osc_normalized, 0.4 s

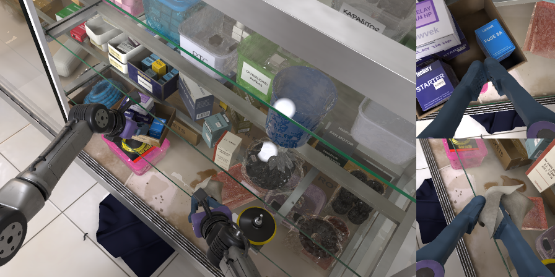R 540 117 49, 44 68 -58, 84 -54 0, 2. L 596 373 54, 64 -7 -76, 8 -98 16, 0. Camera 195 -102 906, 48 31 -82, 63 -77 8

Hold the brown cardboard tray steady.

[-0.051, -0.256, 0.243, 0.082, -0.039, -0.068, 1.00, 0.000, 0.001, 0.000, 0.000, 0.000, 0.000, 1.00]
